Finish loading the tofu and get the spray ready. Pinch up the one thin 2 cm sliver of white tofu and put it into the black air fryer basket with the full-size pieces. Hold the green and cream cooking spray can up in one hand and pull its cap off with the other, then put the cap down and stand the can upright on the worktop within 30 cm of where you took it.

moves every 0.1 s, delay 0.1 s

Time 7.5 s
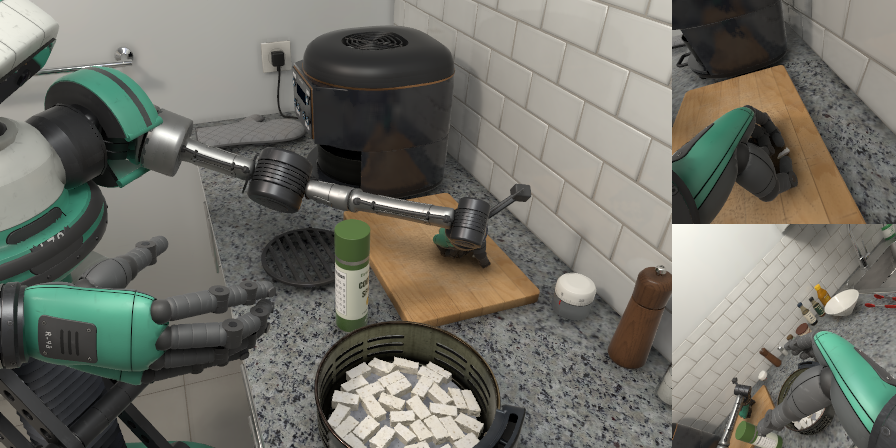C534 R471573342552522582584505446096t515488623i521606624m504606625r487607622l472604602e372629309 L565663466541590516537500407004t518467606i518438607m506457575r490460566l479461559e475620463

Lt500499500i500505500
Lt500497500i500504500
Li500505500
Lt500497500i501505500
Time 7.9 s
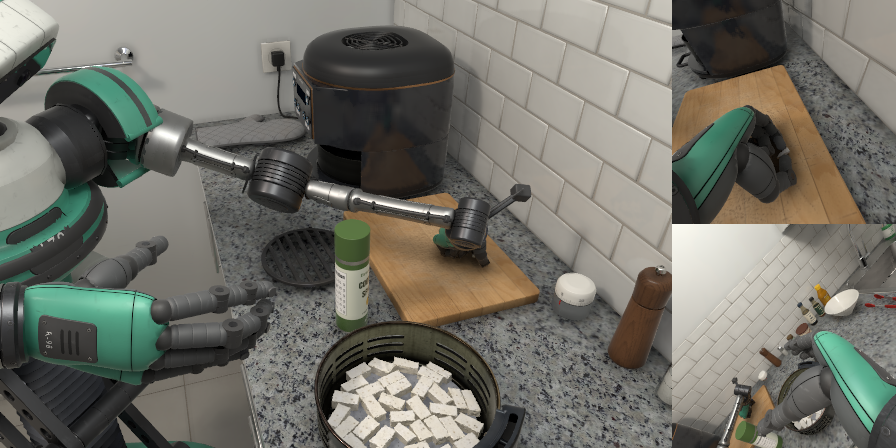C534 R471573342552522582584505446096t515488623i521606624m504606625r487607622l472604602e372629309 L565663466541590516537500407000t518465606i519444608m506457575r490460566l479461559e475620463

Lt500497500i501505500
Lt500502500i499500500
Lt500501499i500500499m500500499r500500499
Lt500500499m500500497r500500498l500500499
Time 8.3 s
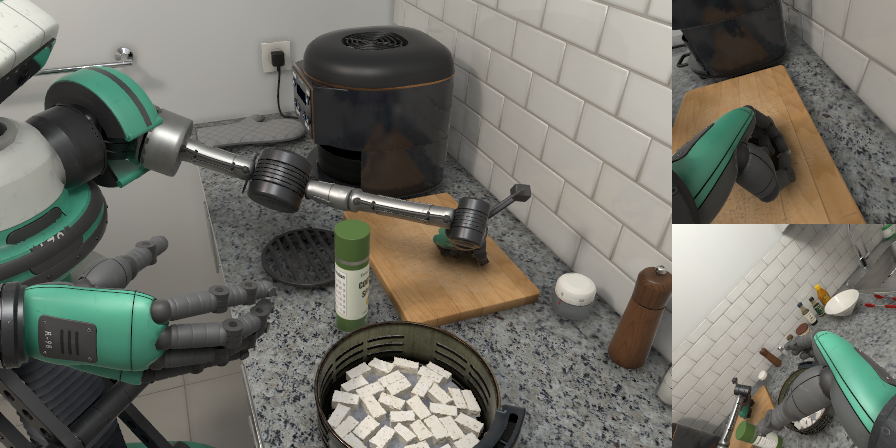C534 R471573343552522582584505446096t515488623i521606624m504606625r487607622l472604602e372629309 L565663466541590516537500407000t518464606i519447608m506457574r490460566l479461559e475620463

Li500502499l500500498
Lt500499500m500500497r500499498
Ll500499499
Li500501500
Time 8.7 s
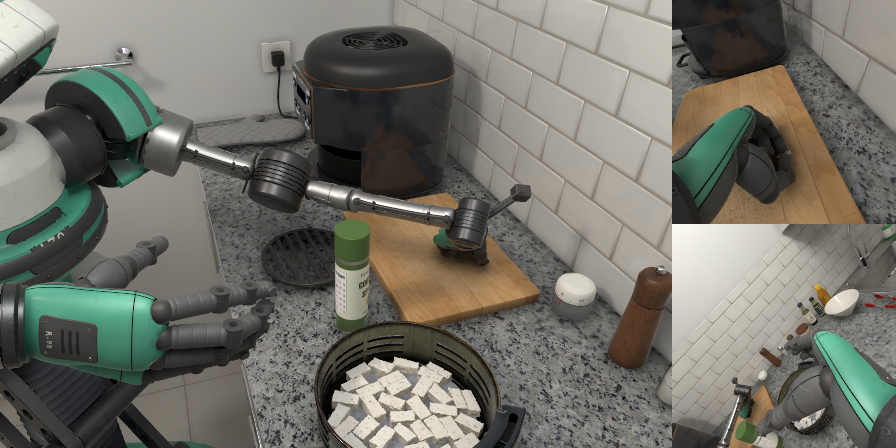C534 R471573343552522582584505446096t515488623i521606624m504606625r487607622l472604602e372629309 L565663466541590516537500407000t518464606i519447607m506457571r490459563l479461557e475620463

R499499501 L500497499r500500499l500500499
R495495503 L501490494499502499500t500498500
R489489506 L502482487498505497500
R483484508 L500475480496510494500
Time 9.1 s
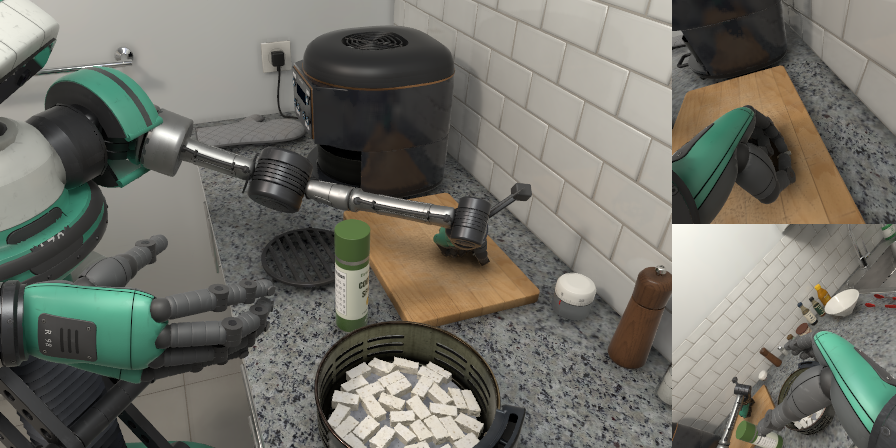C534 R470572343552522582584505446096t515488623i521606624m504606625r487607622l472604602e372628309 L565661464542590515535499406000t518464606i519447608m506457570r490459562l478461556e475621464

R480481510 L497470475495514492500i500502499
R478479512 L492468471494516491500
R478478513 L489469466494517492500
R478478512 L486470462494517492500
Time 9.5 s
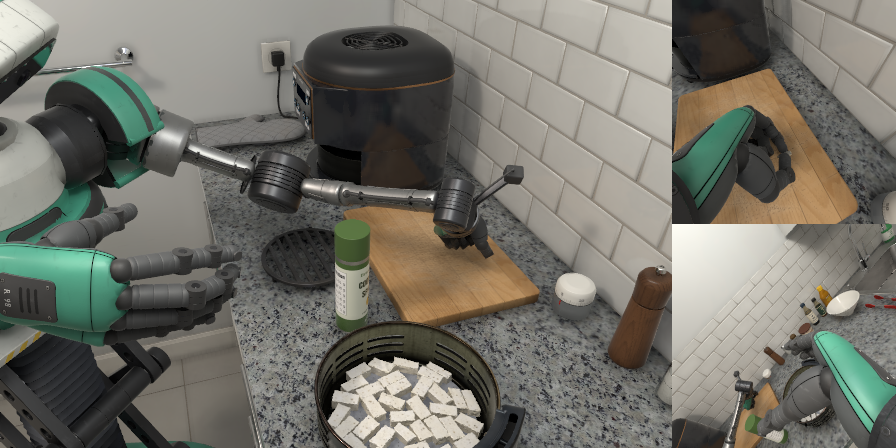C534 R463565348552522582584505445096t515488623i521606624m504606625r487607622l472604602e371624307 L564649453553585500516489402000t518463606i519448608m506457570r490459562l478461556e472627472

R478478511 L485470460494517493500
R477478511 L482472458495517494500e498504505
R477478511 L481473458496517494500
R479479512 L479475456496516495500
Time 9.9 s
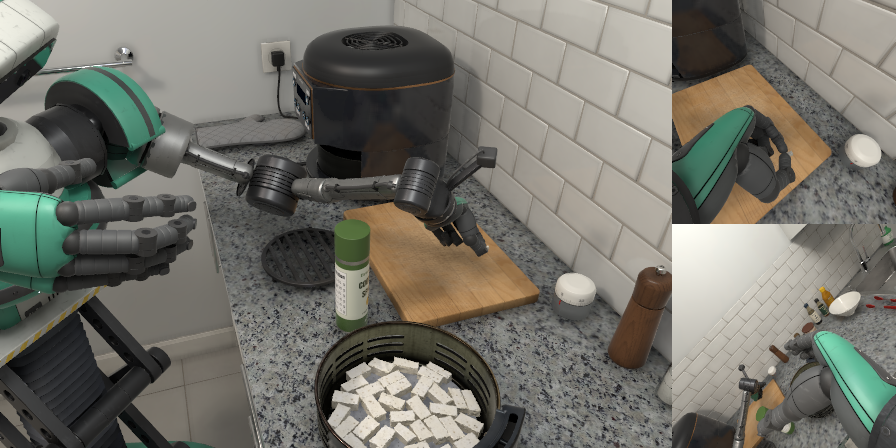C534 R454556352552522582584505445096t515488623i521606624m504606625r487607622l472604602e371618305 L558637436558579481491482402000t518463606i519448608m506457570r490459562l478461556e471629474

R481481511 L478477455496516496500
R484484509e505489498 L477479453497517496500
R486487507 L475482453498517497500
R490490505 L474485452498516498500e500499487
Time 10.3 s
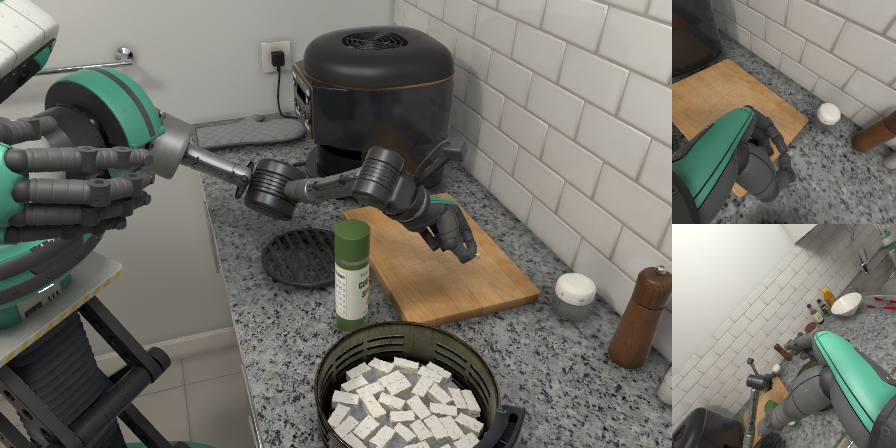C534 R446549356552522582584505445096t515488623i521606624m504606625r487607622l472604602e372613304 L549628418557574464468479407000t518463606i519448608m506457570r490459562l478461556e471631469

R493492504 L473488451499516499500
L472493451500516499500
L472499451501517500500
L471507452502516502500
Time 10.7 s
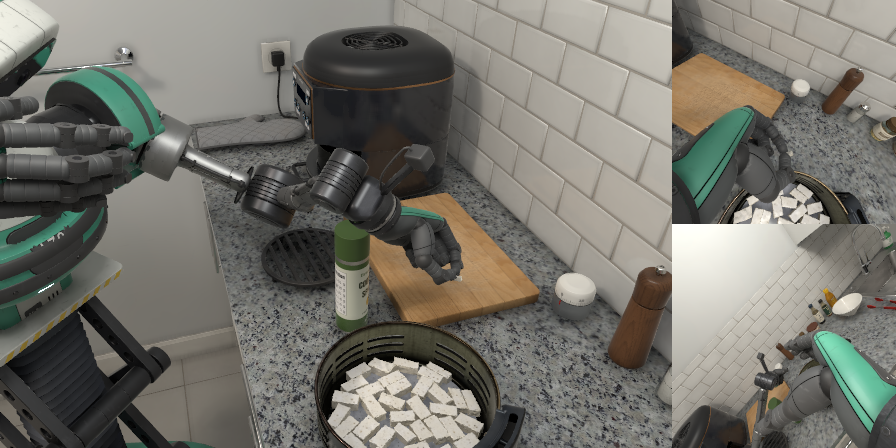C534 R444546358552522582584505446096t515488623i521606624m504606625r487607622l472604602e372612303 L538624398548573452449479417000t518463606i519448608m506457570r490459562l478461556e470631462

L472515454503516503500e496503483
L472526459504515503500
L475535465505514503500
L478544472505512504500
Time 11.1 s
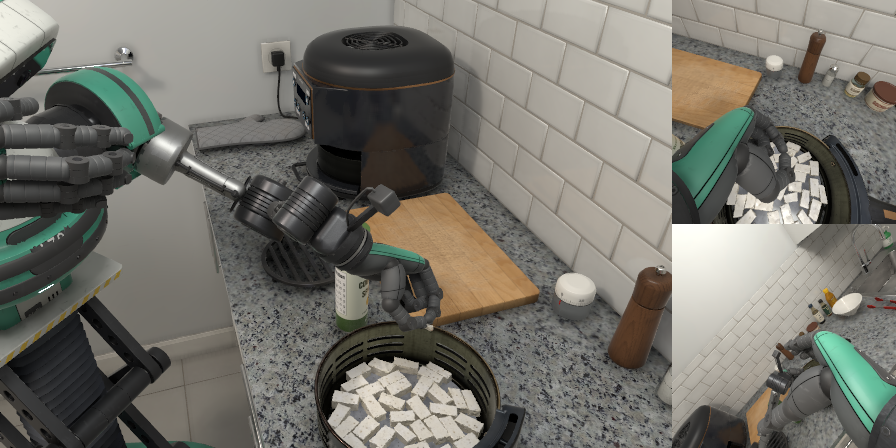C534 R444547358552522582584505446096t515488623i521606624m504606625r487607622l472604602e372612303 L526632380535577447433481429000t518463606i519448608m506457570r490459562l478461556e468633456

L482548479505510504500
L486549487504508504500e491514503
L490544493503506503500
L494536498503504503500
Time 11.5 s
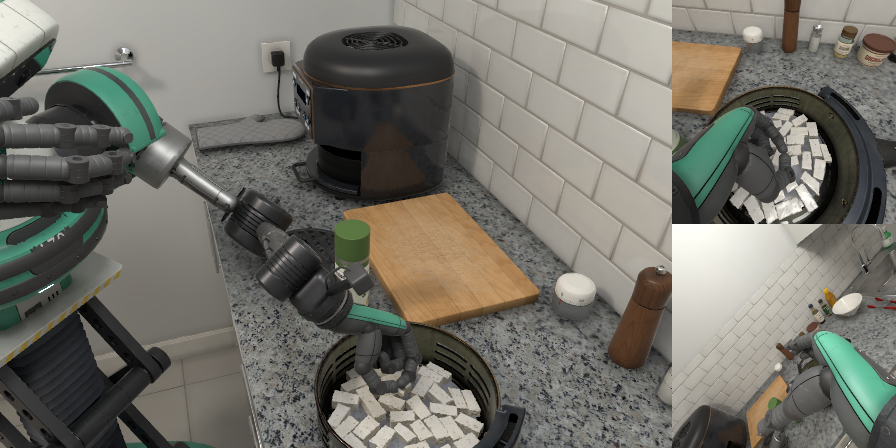C534 R444546358552522583584505446096t515488623i521606624m504606625r487607622l472604602e372612303 L519651372524582448425482437000t518463606i519448608m506457570r490459562l478461556e464639456

L496527500502503502500
L498514500
hold
hold
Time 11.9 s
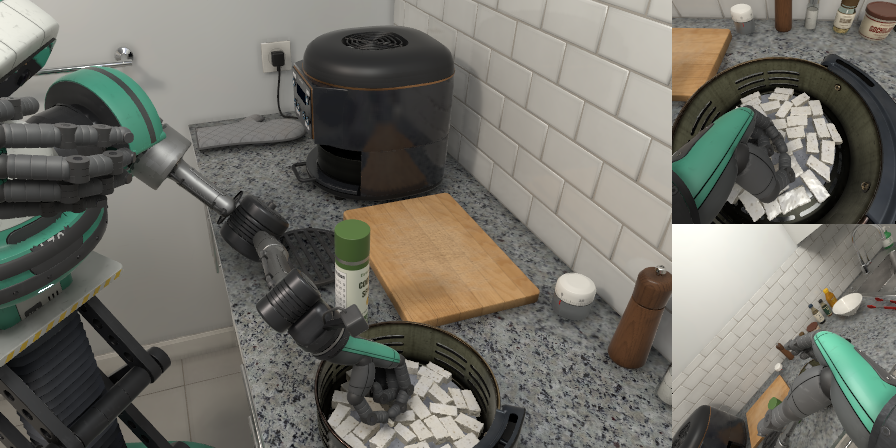C534 R444546358552522582584505446096t515488623i521606624m504606625r487607622l472604602e372612303 L518661372520584449423482439000t518463606i519448608m506457570r490459562l478461556e462641457

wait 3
L501499500
hold
L500499500
hold
hold
R500501502499501501500 Lt500498499i500501500
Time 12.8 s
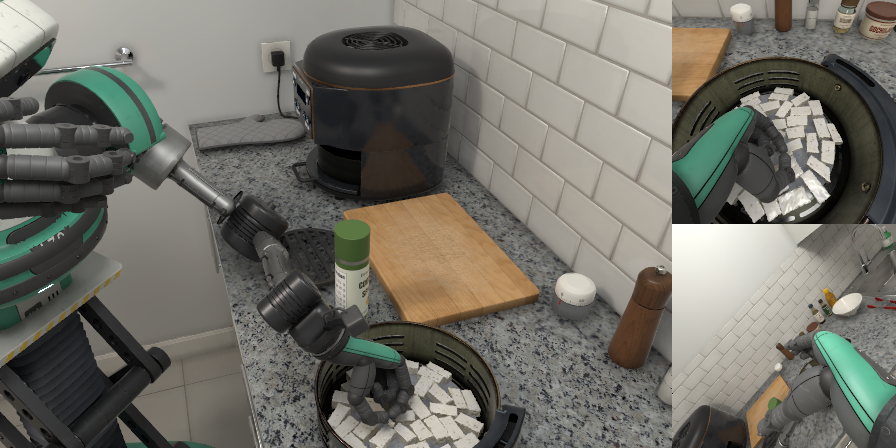C534 R444546358552522582584505446096t515488623i521606624m504606625r487607622l472604602e372612303 L518661372520584449423482439000t518463606i519448608m506457570r490459562l478461556e462641457

R502505509495503505500t500505501i500495501m500495500r500495500l500497502 Lt500499499
R504511517491506509500 Lt500501500i500500499
R507518522488508511500t500504501i500495501m500495500r500495500l500497502 L500499501i500499499
R510524523488509512500t500505501m500499500r500497500l500497501 L500497501t500502500i500498500
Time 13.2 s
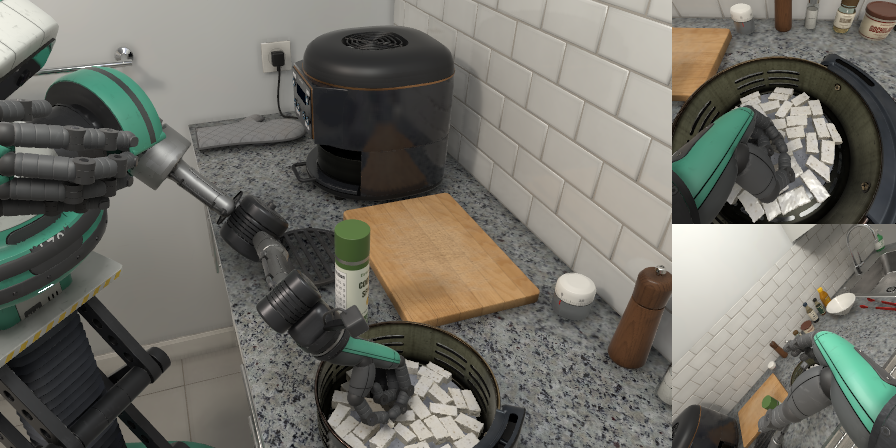C534 R445550362554532577580508441093t515493624i521601625m504602625r488602622l472602604e374604303 L518661372520584450423482439000t518464606i519448607m506457570r490459562l478461556e462641457

R513528525488510512500t500514502i500493501m500498500l500498501 L500489501500502500500t500504500i499493500m500500501r500500501l500500501
R516532525488510511500t500503501i500499500m500499500 L500478502499504499500t500509501i499489500m500500502r500500502l500500502
R518536527488509510500t500508501i500496501m500496500 L501465507498507499500t500506501m500500502
R519540528489509509500t500493498i500503499m500499500 L501457512497510499500t500502500m500500502r500500502l500500502e511489517
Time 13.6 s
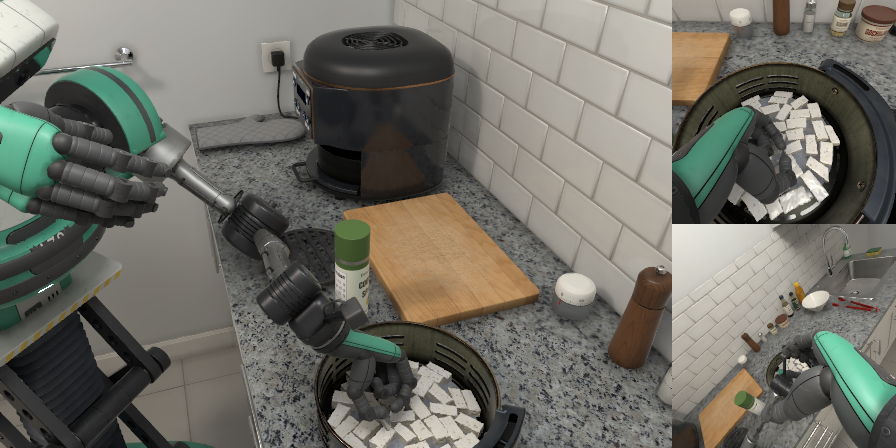C534 R451563371557553563570509429083t515500626i521597626m504600625r488600622l472600605e383596305 L518655372519583448421482442007t518470607i518439607m506457572r490459564l478461558e464640458

R520542529490509507500e527487514 L501452518496513498500i499498501m500500502r500500502
R521543528491508506500t500493499e525487515 L501452523496515498500l501500501
R522544527492507505500e526493516 L501453528496516497500
R522545527493507504500e525491517 L501456531496516497500
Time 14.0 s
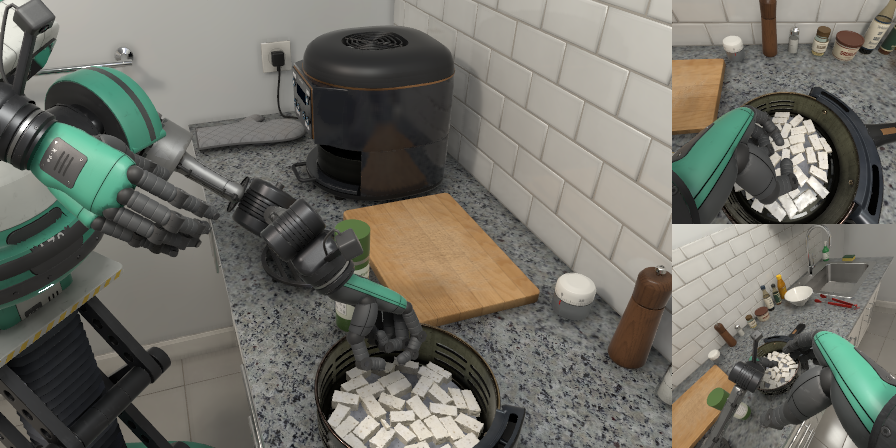C534 R460580381557566549560506421089t515495624i521599625m504599625r488600622l472599605e393592311 L518636379511580441411481458009t518470606i518436608m506457574r490459566l479461559e468635469

R522546527494506503500e524492518 L501460534497516497500
R522545526495506501500e525498520 L501462536497517497500
R522546526497505500500e526505522 L500465539497517497500
R522546527498504500500e523500521 L500466540496517497500
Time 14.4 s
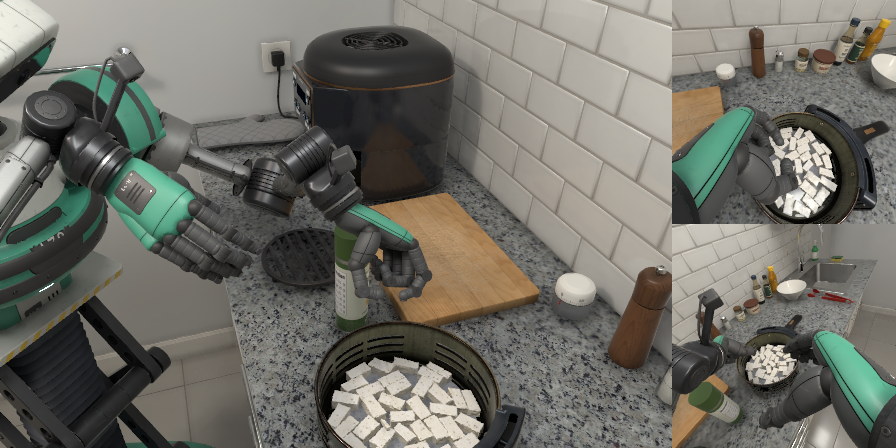C534 R469599391559571538553501415089t515495625i521599625m504599625r488600622l472599605e404591319 L518620393500577436403484480009t518470606i517436608m506457574r490459566l479461559e469631483

R523546526498502500500e521500522 L500469541497517496500
R523545526 L499470541497517496500
R522546526 L498473541497517496500
R522545526 L498475540497517495500
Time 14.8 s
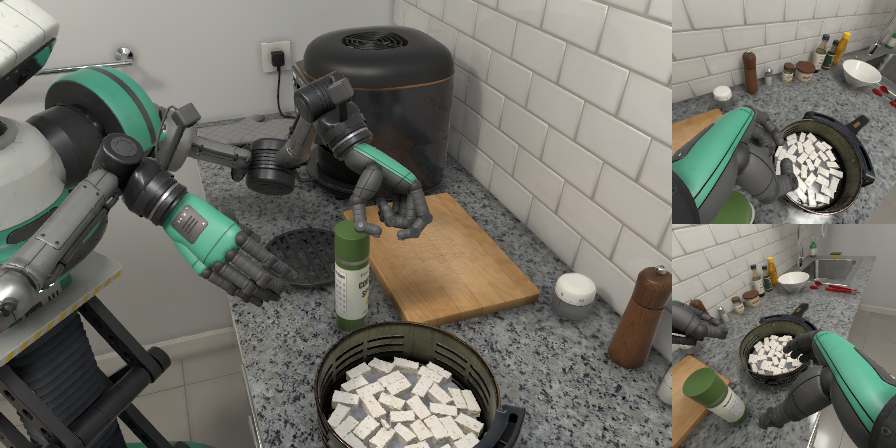C534 R479618401560572535551499414089t515495625i521599625m504599625r488600622l472599605e412593328 L517607409488574434401488504009t518470606i517436608m506457574r490459566l479461559e467629496

R520541525 L497479537498516495500
R518536523 L495482534498516495500
R514529519 L492486528498516494500
R511522515 L491492520499515494500
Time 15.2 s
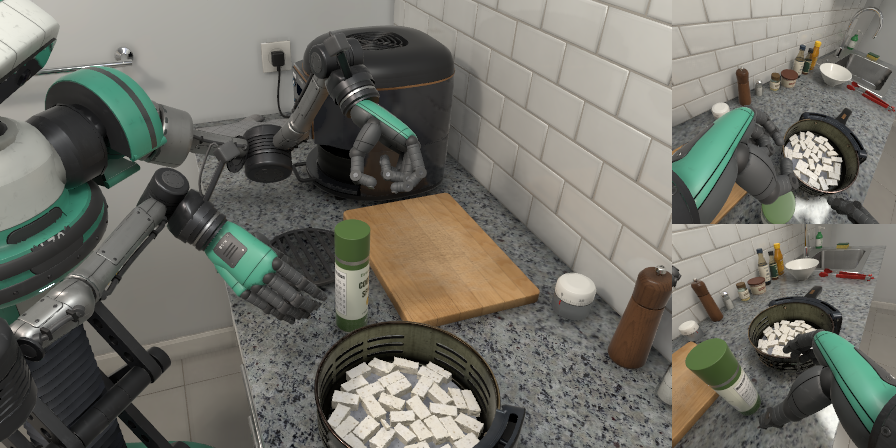C534 R487634411560572535551499414089t515495625i521599625m504599625r488600622l472599605e418599338 L515599423479573436404496527009t518470606i517436608m506457574r490459566l479461559e464627504

R506512508 L493496511500509496500
R502504503 L497498503500504499500
hold
hold
